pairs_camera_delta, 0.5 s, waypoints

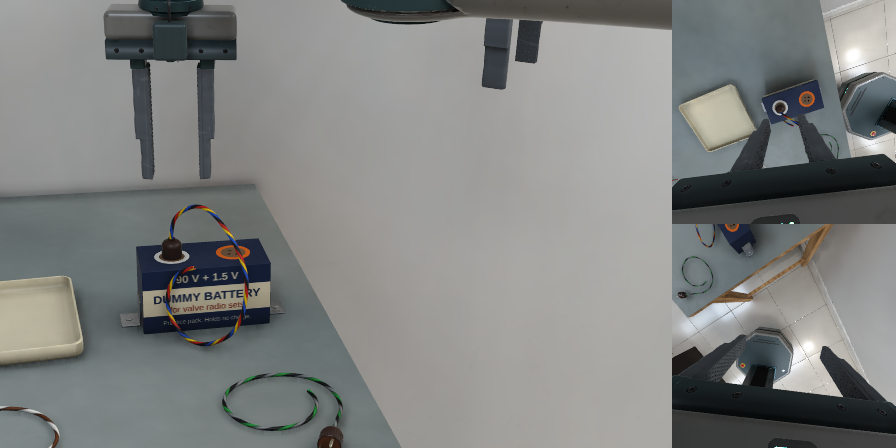R 193 -177 1119, -4 92 38, 40 -33 85, 128. L -169 -62 1078, -3 93 38, 100 -1 9, 48. Camera 541, 4 -92 -38

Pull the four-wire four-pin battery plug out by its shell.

R: position x=+0 y=+0 z=+0 | L: position x=-7 y=+5 z=+7 rotation rx=+0.1 ry=-2.0 rz=-0.1
